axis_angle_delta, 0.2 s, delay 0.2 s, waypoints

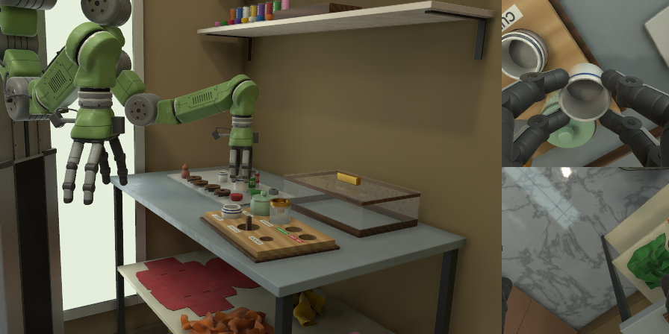R 323 -373 209, 0 0 -100, 0 100 0, 126, tips 18 -74 147, 18 74 147, -18 74 147, -18 -74 147. L 499 182 124, 0 1 -100, -3 100 1, 24, tips 19 19 147, 18 -21 147, -18 -20 146, -18 20 146. Base. Camera 737 -1199 429, -15 97 -19, 99 16 3

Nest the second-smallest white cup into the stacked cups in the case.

right position: 0.0 0.0 0.0; rotation: 0.19 -0.98 -0.01 0.1
left position: -1.1 -7.5 -1.6; rotation: -0.98 0.12 -0.15 0.7; gripper: 1.0; thumb: -0.1 -0.8 -0.2; index: 0.1 1.1 -0.4; middle: 0.1 1.0 -0.3; ring: 0.1 -1.0 -0.3
base: 0.0 0.0 0.0
